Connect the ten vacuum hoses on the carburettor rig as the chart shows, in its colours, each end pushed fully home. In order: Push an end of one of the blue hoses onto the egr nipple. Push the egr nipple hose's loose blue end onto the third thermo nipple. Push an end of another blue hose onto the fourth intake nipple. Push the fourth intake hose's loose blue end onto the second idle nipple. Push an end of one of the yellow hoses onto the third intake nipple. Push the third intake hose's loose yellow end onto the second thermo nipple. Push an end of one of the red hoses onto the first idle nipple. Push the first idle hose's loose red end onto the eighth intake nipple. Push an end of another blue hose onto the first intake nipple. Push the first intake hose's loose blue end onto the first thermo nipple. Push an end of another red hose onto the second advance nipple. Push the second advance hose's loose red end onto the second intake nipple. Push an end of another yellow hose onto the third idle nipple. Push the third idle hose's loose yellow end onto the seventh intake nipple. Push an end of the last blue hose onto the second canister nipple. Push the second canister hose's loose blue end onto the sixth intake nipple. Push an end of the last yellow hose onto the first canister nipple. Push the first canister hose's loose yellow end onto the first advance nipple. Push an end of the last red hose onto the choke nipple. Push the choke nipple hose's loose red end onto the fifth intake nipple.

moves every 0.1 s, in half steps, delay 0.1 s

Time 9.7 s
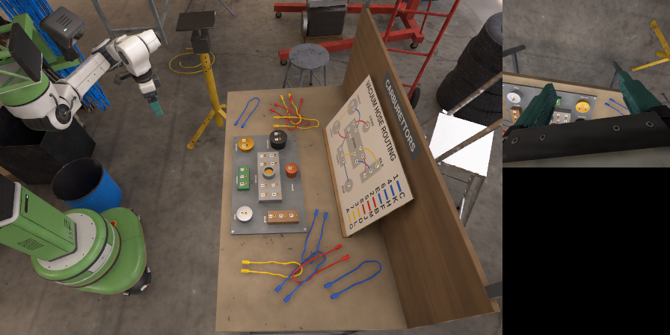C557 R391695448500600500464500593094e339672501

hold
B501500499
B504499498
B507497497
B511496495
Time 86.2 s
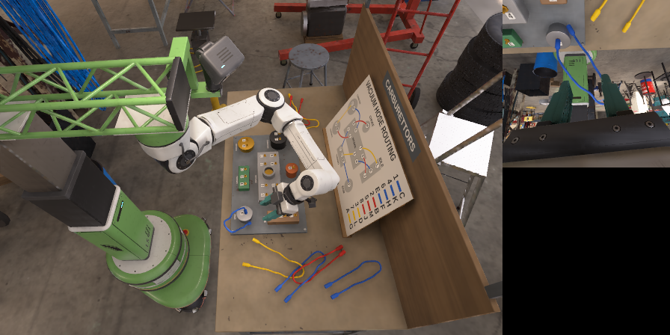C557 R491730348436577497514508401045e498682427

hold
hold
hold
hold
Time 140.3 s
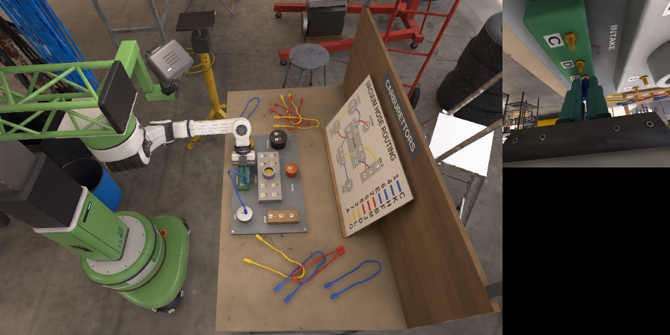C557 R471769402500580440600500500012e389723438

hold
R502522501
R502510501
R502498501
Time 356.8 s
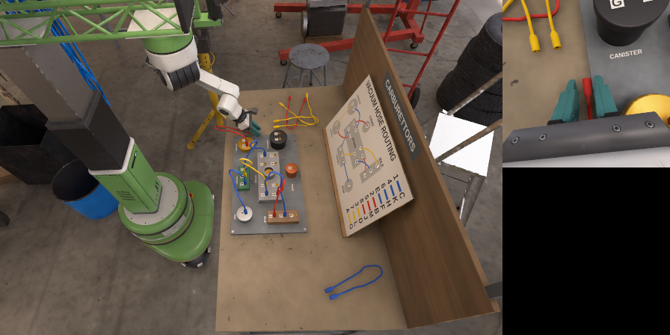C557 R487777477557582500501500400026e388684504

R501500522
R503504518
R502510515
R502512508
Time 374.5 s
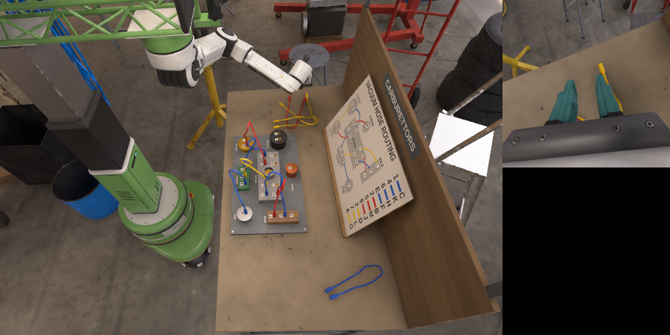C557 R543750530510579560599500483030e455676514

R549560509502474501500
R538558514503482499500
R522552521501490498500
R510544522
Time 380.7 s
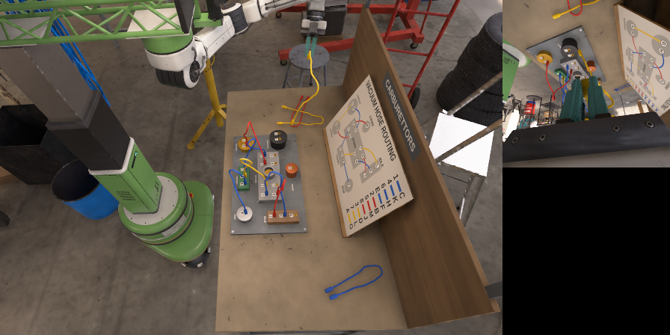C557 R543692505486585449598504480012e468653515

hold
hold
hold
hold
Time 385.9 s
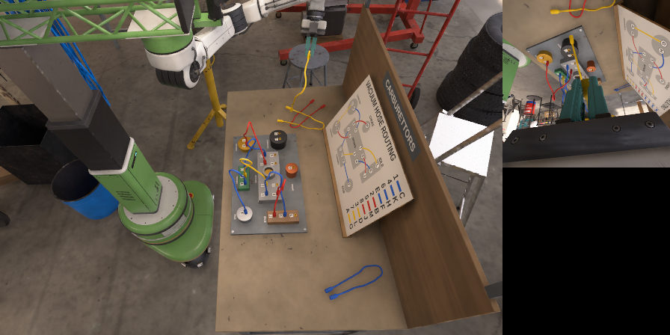C557 R543692505486585449598504480012e468653515

hold
hold
hold
hold
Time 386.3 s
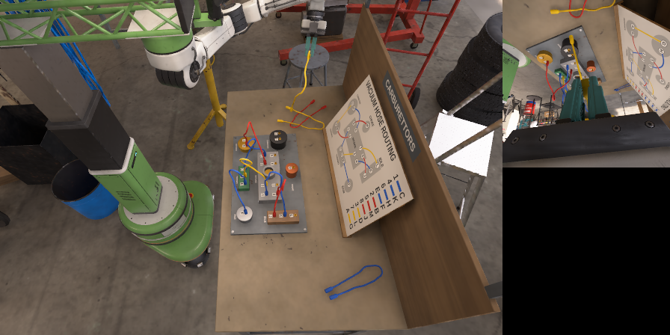C557 R543692505486585449598504480012e468653515

hold
hold
hold
hold
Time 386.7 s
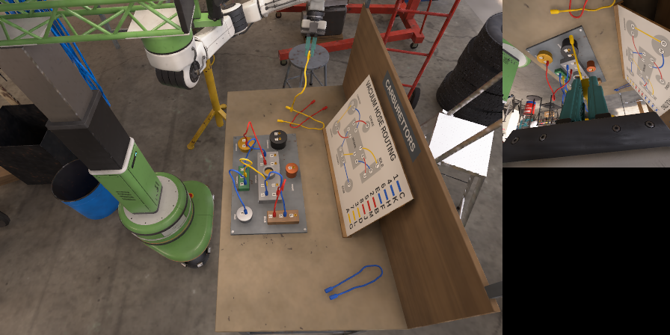C557 R543692505486585449598504480012e468653515

hold
hold
hold
hold
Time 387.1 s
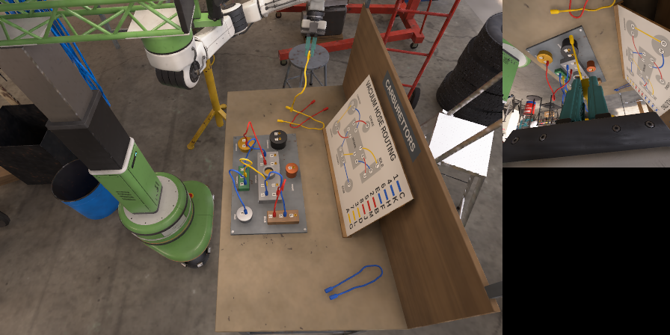C557 R543692505486585449598504480012e468653515

hold
hold
hold
hold
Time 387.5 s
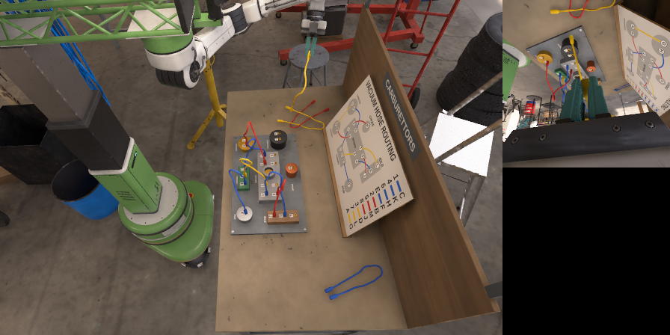C557 R543692505486585449598504480012e468653515

hold
hold
hold
hold
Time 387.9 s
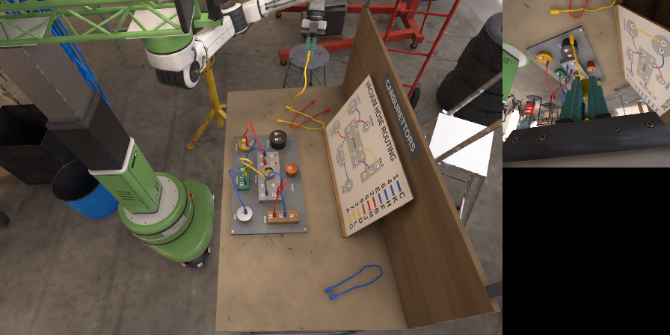C557 R543692505486585449598504480012e468653515

hold
hold
hold
hold
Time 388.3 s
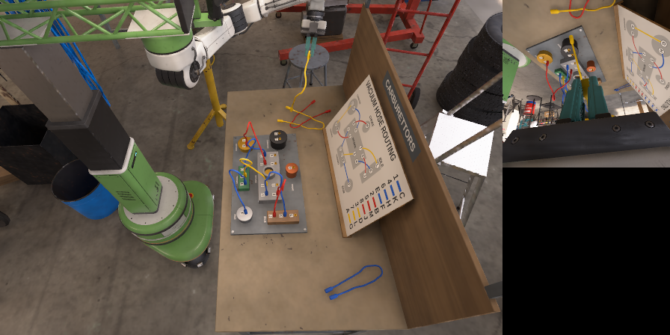C557 R543692505486585449598504480012e468653515

hold
hold
hold
hold
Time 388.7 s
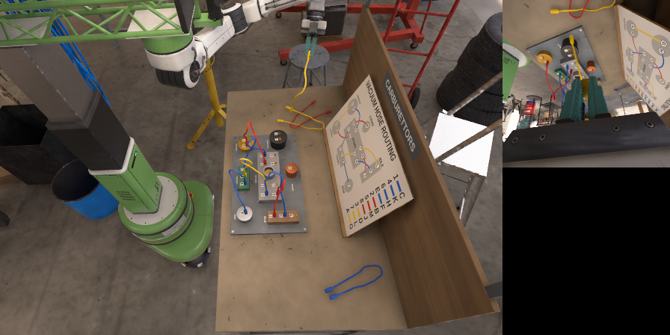C557 R543692505486585449598504480012e468653515

hold
hold
hold
hold
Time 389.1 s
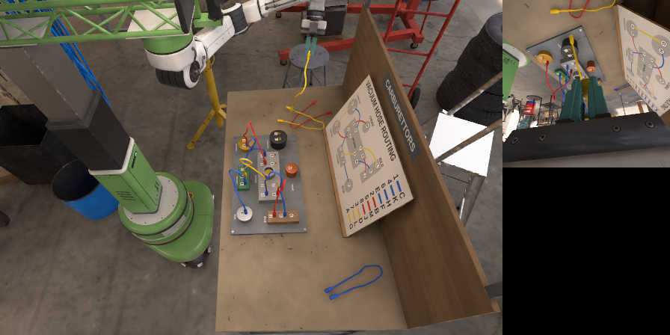C557 R543692505486585449598504480012e468653515

hold
hold
hold
hold
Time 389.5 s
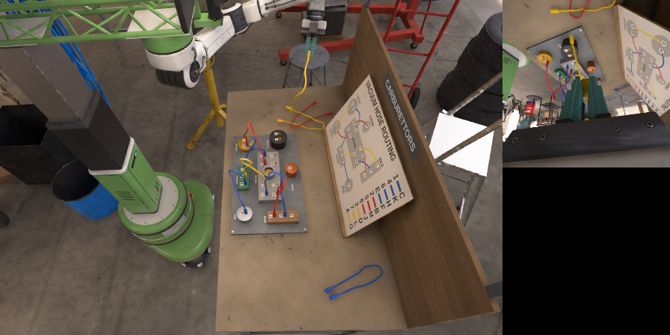C557 R543692505486585449598504480012e468653515

hold
hold
hold
hold
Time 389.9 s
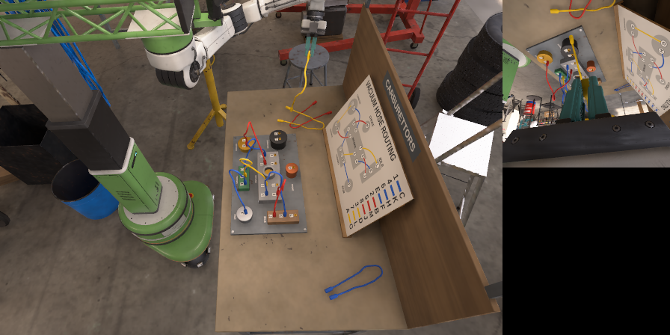C557 R543692505486585449598504480012e468653515

hold
hold
hold
hold
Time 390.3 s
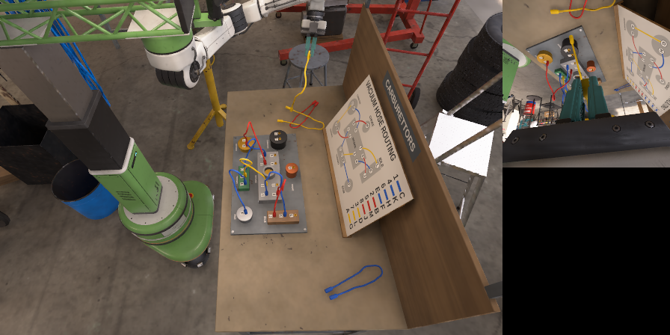C557 R543692505486585449598504480012e468653515

hold
hold
hold
hold
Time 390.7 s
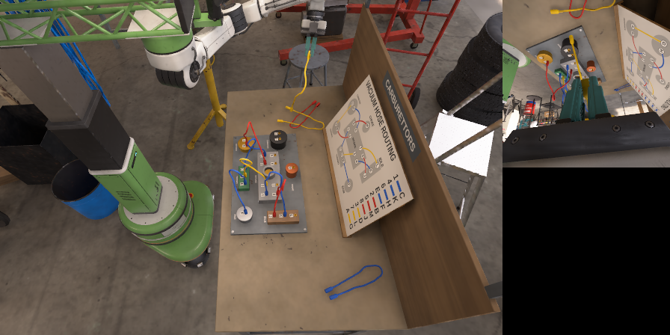C557 R543692505486585449598504480012e468653515

hold
hold
hold
hold
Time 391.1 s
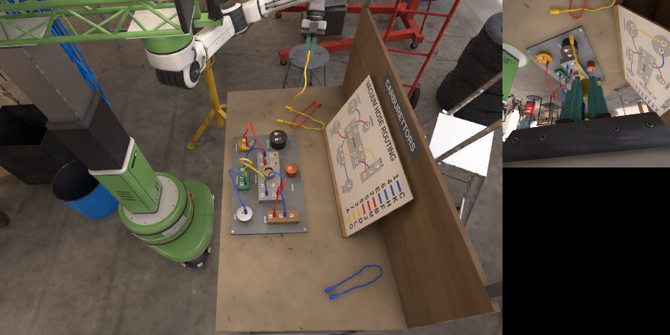C557 R543692505486585449598504480012e468653515

hold
hold
hold
hold
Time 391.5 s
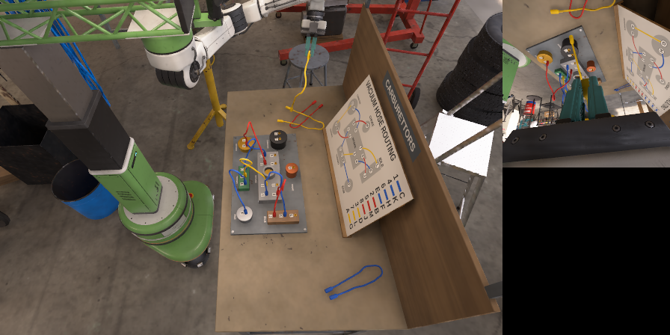C557 R543692505486585449598504480012e468653515

hold
hold
hold
hold
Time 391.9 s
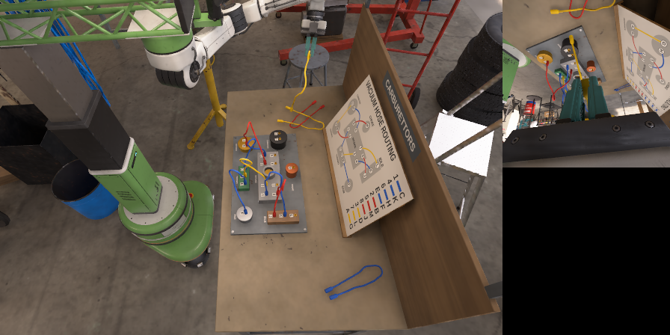C557 R543692505486585449598504480012e468653515

hold
hold
hold
hold
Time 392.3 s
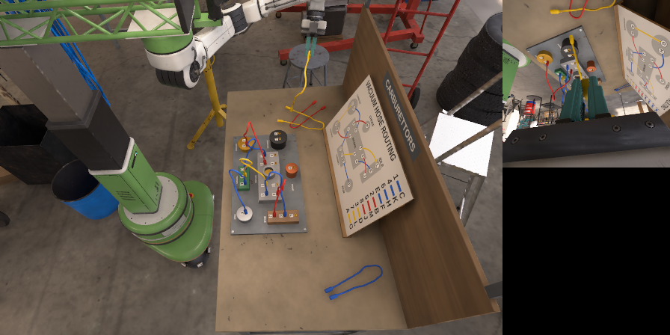C557 R543692505486585449598504480012e468653515

hold
hold
hold
hold
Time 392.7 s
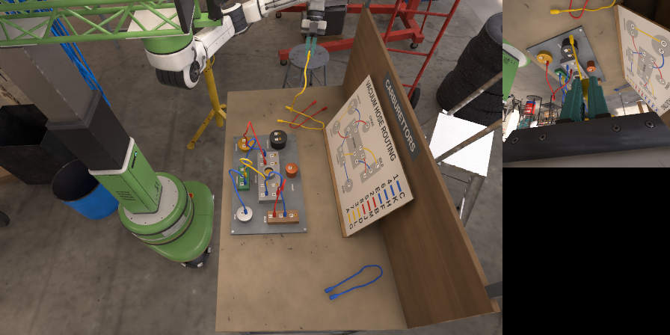C557 R543692505486585449598504480012e468653515

hold
hold
hold
hold
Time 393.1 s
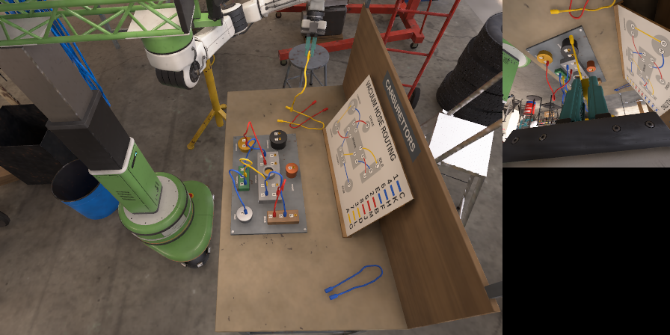C557 R543692505486585449598504480012e468653515

hold
hold
hold
hold
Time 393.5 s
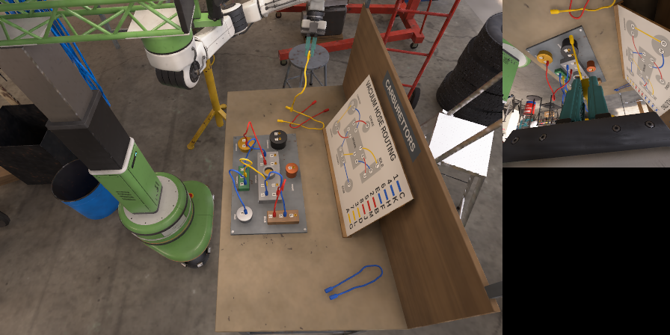C557 R543692505486585449598504480012e468653515

hold
hold
hold
hold
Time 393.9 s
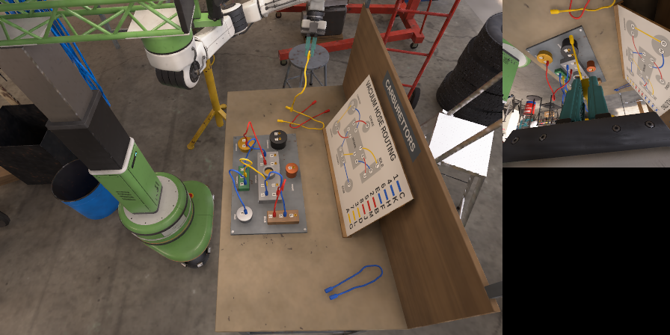C557 R543692505486585449598504480012e468653515

hold
hold
hold
hold
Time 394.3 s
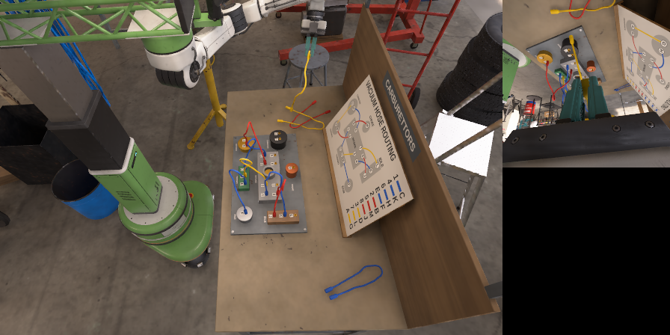C557 R543692505486585449598504480012e468653515

hold
hold
hold
hold
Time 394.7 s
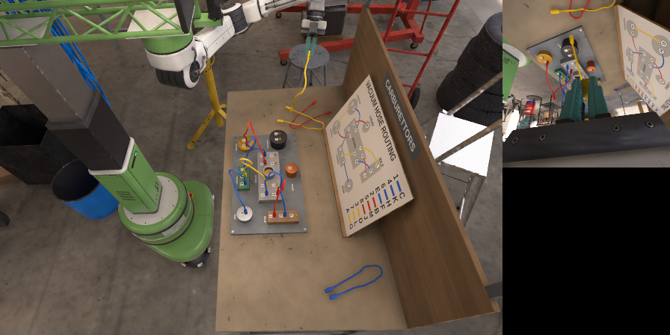C557 R543692505486585449598504480012e468653515

hold
hold
hold
hold
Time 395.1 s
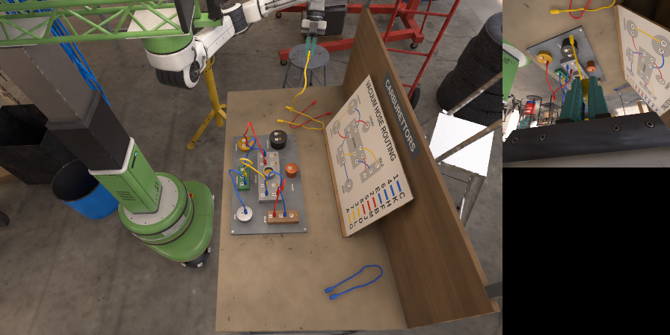C557 R543692505486585449598504480012e468653515

hold
hold
hold
hold
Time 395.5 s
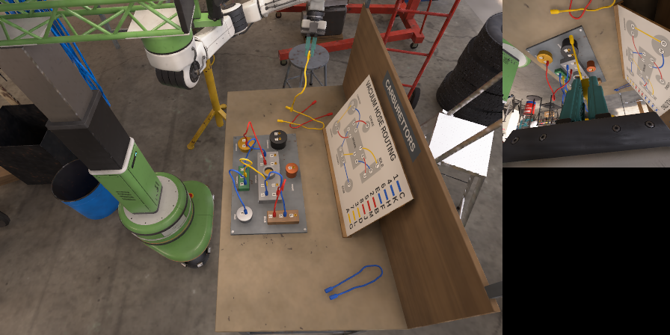C557 R543692505486585449598504480012e468653515

hold
hold
hold
hold
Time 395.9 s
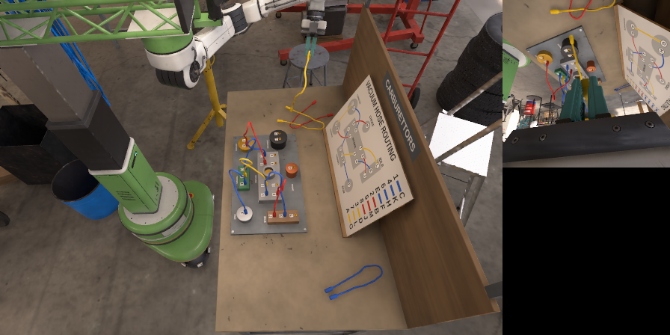C557 R543692505486585449598504480012e468653515

hold
hold
hold
hold
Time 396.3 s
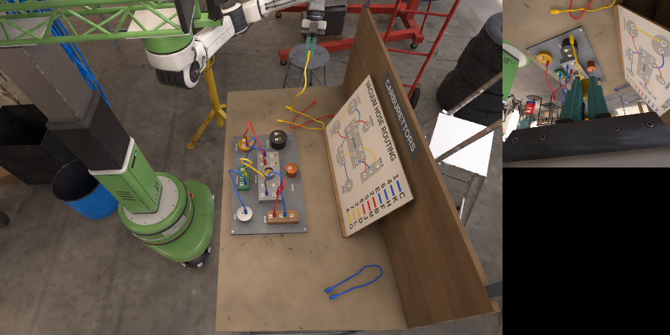C557 R543692505486585449598504480012e468653515

hold
hold
hold
hold
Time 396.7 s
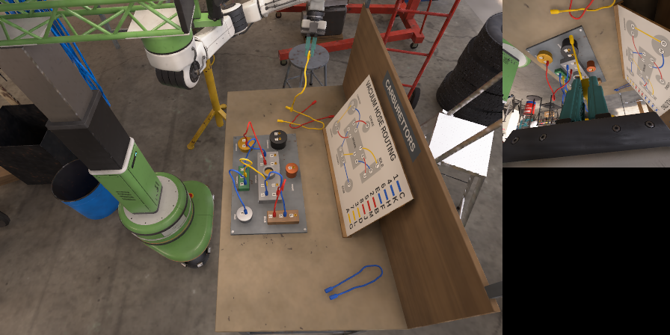C557 R543692505486585449598504480012e468653515

hold
hold
hold
hold
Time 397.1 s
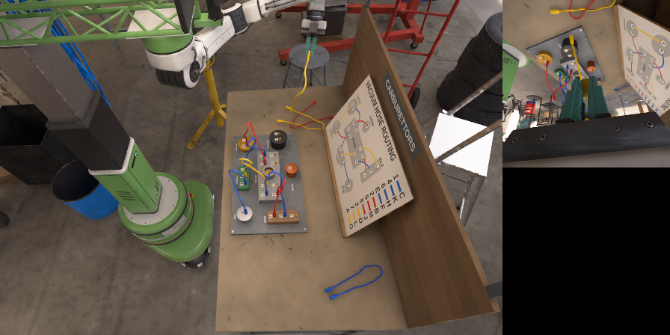C557 R543692505486585449598504480012e468653515

hold
hold
hold
hold
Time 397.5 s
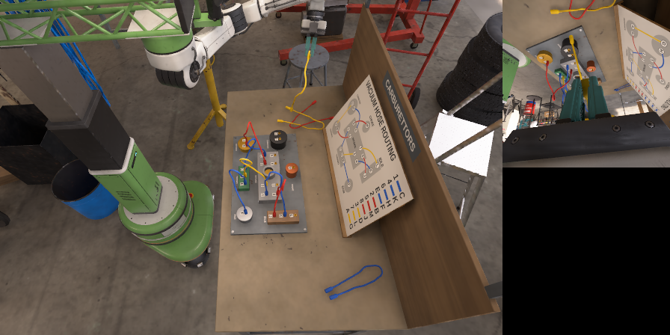C557 R543692505486585449598504480012e468653515

hold
hold
hold
hold
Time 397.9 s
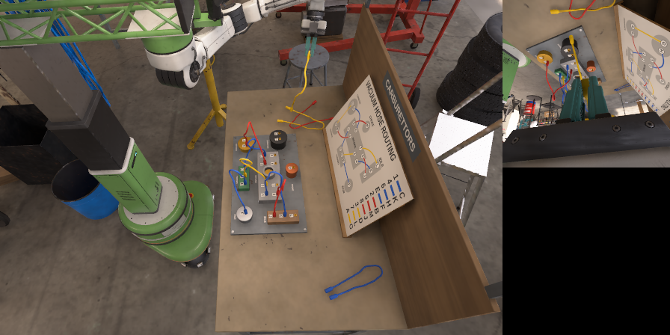C557 R543692505486585449598504480012e468653515

hold
hold
hold
hold
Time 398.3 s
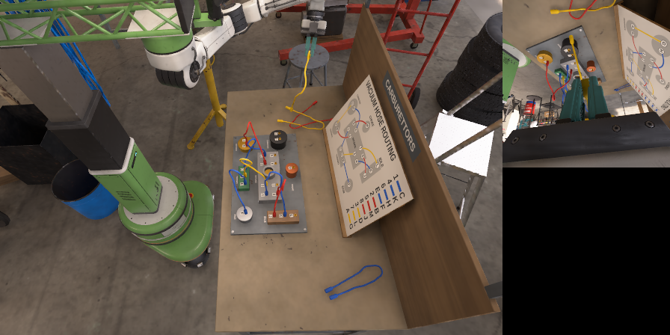C557 R543692505486585449598504480012e468653515

hold
hold
hold
hold
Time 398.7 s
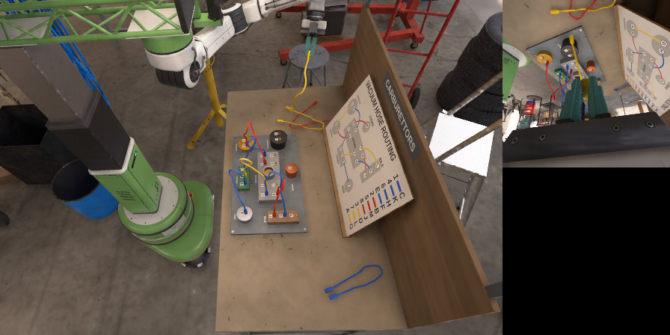C557 R543692505486585449598504480012e468653515

hold
hold
hold
Re502514497
Re505532492
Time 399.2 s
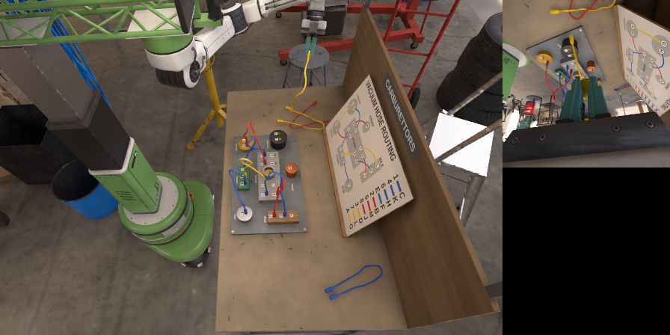C557 R543692505486585449598504480012e468653515

Re508532491
hold
hold
hold
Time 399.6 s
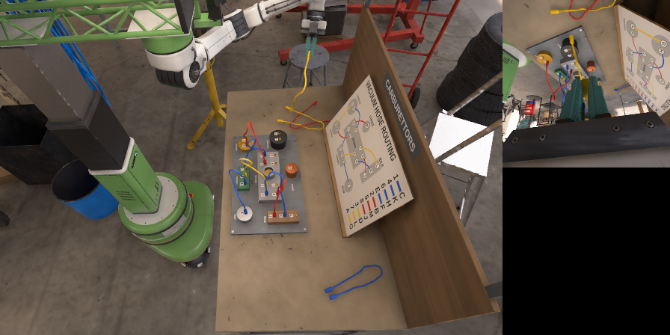C557 R543692505486585449598504480012e469659514

B500496500
B500487500
B500475500
B500463500
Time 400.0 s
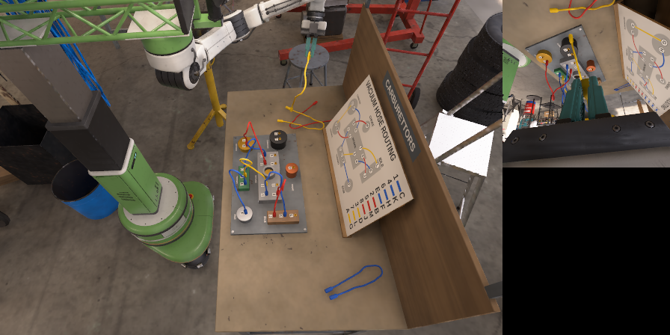C557 R543693503486585449598504480012e469658511

B500453500
B500446500
B500441500
B501439499
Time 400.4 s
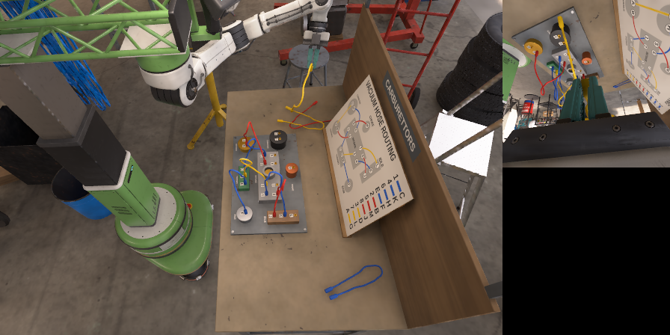C557 R543692483486585449598504480012e469658491

B501440499
B500444500
B500450500
B500459500
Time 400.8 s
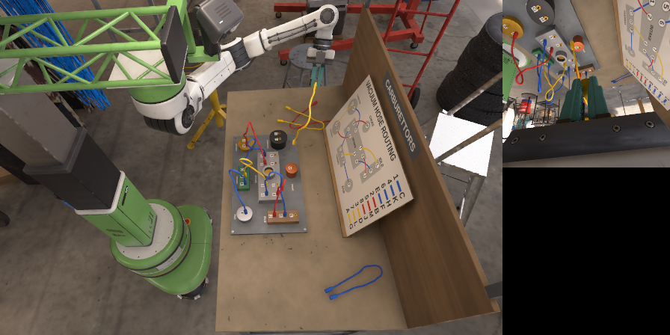C557 R543693456486585449598504479012e470658465

B500470500
B500482500
hold
hold
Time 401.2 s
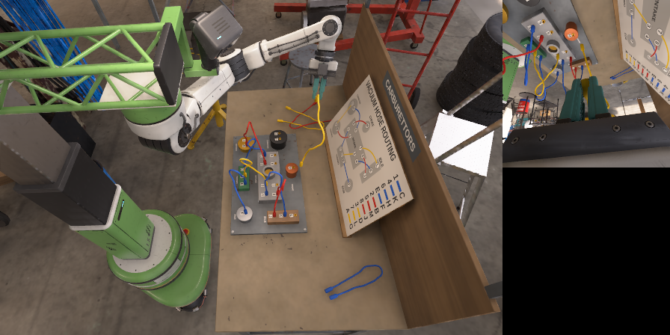C557 R543692442486585449598504480012e470658451

hold
hold
hold
hold
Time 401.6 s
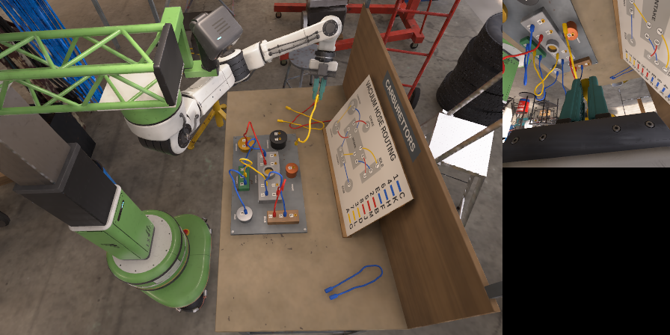C557 R543692442486585449598504480012e470658451

hold
hold
hold
hold
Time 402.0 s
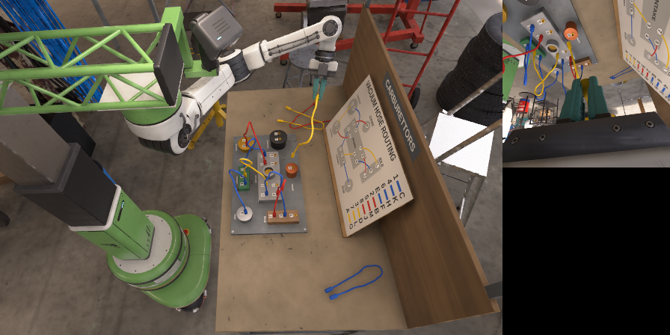C557 R543692442486585449598504480012e470658451

hold
hold
hold
hold
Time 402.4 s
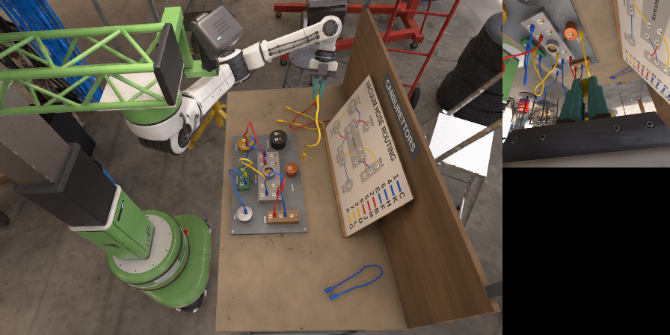C557 R543692443486585449598504480012e470658451

hold
hold
hold
hold
